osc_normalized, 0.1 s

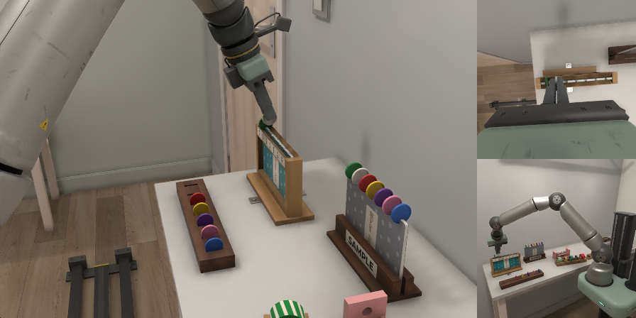R 506 -457 163, 0 -36 -93, -100 0 0, 3. Base. Camera -355 -192 473, 89 -21 -41, -24 -97 -4

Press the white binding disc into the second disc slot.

[0.000, 0.000, 0.000, 0.000, 0.000, 0.000, 1.00, 0.000, 0.000, 0.000]
